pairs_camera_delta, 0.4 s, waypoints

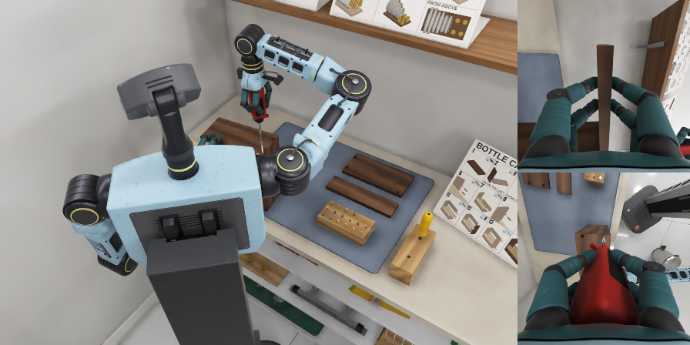R -2 -200 1355, 10 71 70, -46 66 -60, 16, tips 19 -16 129, 19 16 130, -19 18 130, -19 -19 130. L -144 -111 1561, 48 -67 57, -10 -68 -72, 8, tips 19 13 130, 19 -12 130, -19 -12 130, -19 13 130. Base. Camera 1291, -8 -70 -71

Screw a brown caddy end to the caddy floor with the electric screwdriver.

R: position x=+0 y=+0 z=-1 grip=-15 thumb thumb_x=-1 thumb_y=+28 thumb_z=-15 index index_x=+4 index_y=-42 index_z=-30 middle middle_x=+3 middle_y=-46 middle_z=-39 ring ring_x=+3 ring_y=+46 ring_z=-40 | L: position x=+0 y=+1 z=+1 rotation rx=+1.6 ry=-1.6 rz=+1.5 grip=-8 thumb thumb_x=+0 thumb_y=-30 thumb_z=-17 index index_x=+0 index_y=+45 index_z=-40 middle middle_x=+0 middle_y=+43 middle_z=-36 ring ring_x=+0 ring_y=-45 ring_z=-45 | base forward=+0 left=+0 turn_left=+0.0
